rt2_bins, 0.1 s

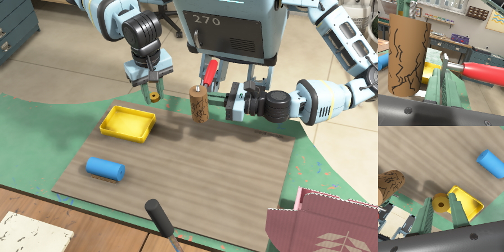R 532 -54 233, -1 1 -100, 75 -66 -1, 27. L 418 44 154, 10 -99 0, -99 -10 2, 5. Base. Camera 1274 377 991, -63 -29 -72, -35 93 -7

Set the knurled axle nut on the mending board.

0 130 125 116 128 128 114 255 128 128 128 128 128 128 255 128 128 128
